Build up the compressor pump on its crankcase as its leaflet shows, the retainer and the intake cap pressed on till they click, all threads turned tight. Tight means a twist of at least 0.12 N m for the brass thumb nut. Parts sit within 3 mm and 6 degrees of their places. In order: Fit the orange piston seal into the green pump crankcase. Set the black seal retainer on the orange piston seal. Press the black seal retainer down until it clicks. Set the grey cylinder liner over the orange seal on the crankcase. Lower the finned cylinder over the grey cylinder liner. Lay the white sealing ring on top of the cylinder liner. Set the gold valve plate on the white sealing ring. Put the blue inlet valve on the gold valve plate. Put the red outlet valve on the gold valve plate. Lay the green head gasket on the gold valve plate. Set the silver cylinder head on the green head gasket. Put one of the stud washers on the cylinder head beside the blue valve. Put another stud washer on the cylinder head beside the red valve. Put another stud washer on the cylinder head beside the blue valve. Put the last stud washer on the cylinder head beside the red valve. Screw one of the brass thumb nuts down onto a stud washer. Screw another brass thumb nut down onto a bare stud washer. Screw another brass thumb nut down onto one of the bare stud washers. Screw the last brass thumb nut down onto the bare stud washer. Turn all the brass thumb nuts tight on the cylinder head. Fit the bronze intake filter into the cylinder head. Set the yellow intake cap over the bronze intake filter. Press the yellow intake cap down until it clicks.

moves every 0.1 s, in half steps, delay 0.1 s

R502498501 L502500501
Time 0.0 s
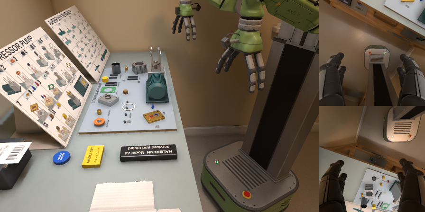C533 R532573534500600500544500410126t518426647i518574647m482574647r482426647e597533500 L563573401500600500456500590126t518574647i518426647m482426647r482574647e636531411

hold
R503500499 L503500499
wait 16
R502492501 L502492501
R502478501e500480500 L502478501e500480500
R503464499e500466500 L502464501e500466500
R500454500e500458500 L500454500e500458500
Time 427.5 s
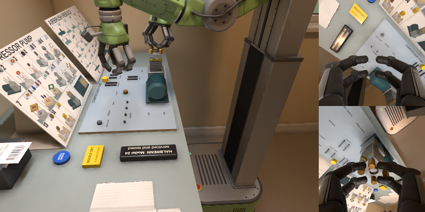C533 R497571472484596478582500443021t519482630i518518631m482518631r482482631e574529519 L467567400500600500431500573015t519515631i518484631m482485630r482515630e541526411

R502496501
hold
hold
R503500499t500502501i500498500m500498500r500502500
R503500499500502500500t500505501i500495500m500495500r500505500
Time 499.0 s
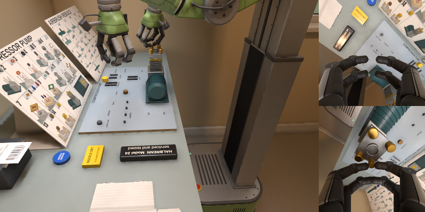C533 R489570478482596520425499434010t517487631i518513630m482505629r482495629e560527511 L468560400500600500431500573015t519515631i518484631m482485630r482515630e540521411

R501500503500500500500t502519485i501471479 L501494503
hold
hold
hold
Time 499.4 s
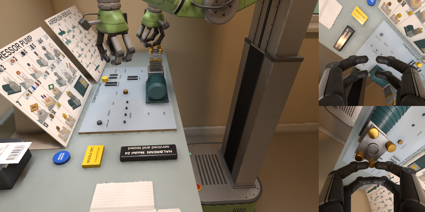C533 R489570478482596520425499434010t520487630i518513631m482505629r482495629e560527511 L467559400500600500431500573015t519515631i518484631m482485630r482515630e540521411

R502498501 L502494501
hold
hold
Rm500476480r500524480
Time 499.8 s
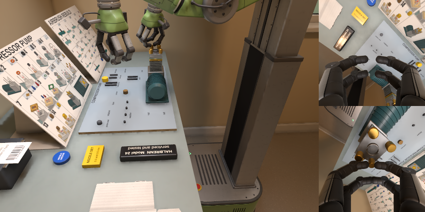C533 R489570478482596520425500434010t520487630i518513631m482505629r482495629e560527511 L467559400500600500432500573015t519515631i518484631m482485630r482515630e540520411

Rt498519485i500472480m500478481r500523480
R501500503t499509494i500485492m500489492r500511492
R500504506t501500500i500499500m500502500r500498500
R499504508502502501500t500499500i500501500m500504500r500496500
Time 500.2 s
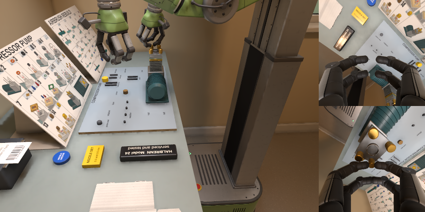C533 R489570478482596520425499434010t520487631i518513631m482506629r482494629e560527511 L468559400500600500431500573015t519515631i518484631m482485630r482515630e540520411

Rt500498500i500502500m500505500r500495500 L501498503
R500496504t500497500i500503500m500504500r500496500
R501484503500498500500t500495500i500504500m500504500r500496500
R503476499499484497500t499495500i500504500m500509501r500491501
